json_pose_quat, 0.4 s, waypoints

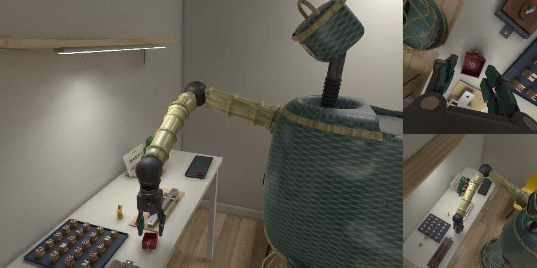R 551 177 73, 0 -1 -100, 93 36 0, 58. Base. Camera 106 847 722, 35 -87 -34, -92 -38 3
{"arm": {"position": [0.551, 0.177, 0.073], "rotation": [0.002, 0.565, 0.825, -0.002], "gripper": 0.058}, "base": [0.000, 0.000, 0.000]}

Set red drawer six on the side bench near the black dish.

{"arm": {"position": [0.558, 0.180, 0.029], "rotation": [0.000, 0.566, 0.824, 0.001]}}
